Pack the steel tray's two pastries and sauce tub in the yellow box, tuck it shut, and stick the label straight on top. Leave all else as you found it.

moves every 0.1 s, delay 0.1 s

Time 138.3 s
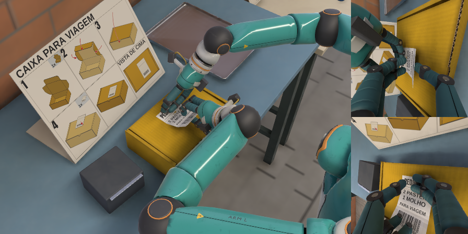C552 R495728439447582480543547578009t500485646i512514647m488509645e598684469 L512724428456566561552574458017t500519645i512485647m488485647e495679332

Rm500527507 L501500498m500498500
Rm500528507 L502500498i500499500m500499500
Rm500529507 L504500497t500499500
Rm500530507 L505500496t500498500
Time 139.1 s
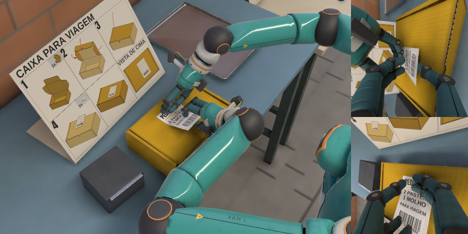C552 R495728439447582479543547577010t500485646i512514647m488511646e598684469 L514724426456566561552574458020t500520646i512483647m488483647e495679331

Rm500532506 L509499494t500497498
Rm500532505 L509498495
R501512502m500533505
Lt500498498
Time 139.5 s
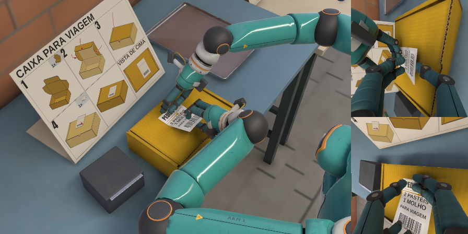C552 R495728438447582479543547577011t500485646i512514647m488512646e598684469 L515725425456566561552574458018t500519646i512483647m488483647e495680331

Rm500533505
Rm500533505
Rm500533505 L505499498t500498499
Rm500533505 L505499497
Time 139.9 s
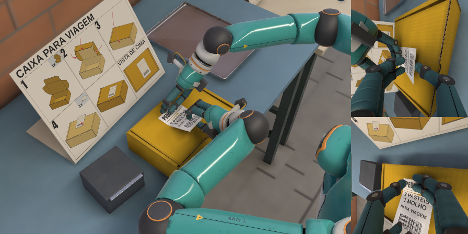C552 R495727438447582479542547577011t500485646i512514647m488513646e598684469 L516724424456566561552574458017t500518645i512483647m488483647e495680331

Rm500534505 L506499497
L506499497
L507499497
L507499496t500499499
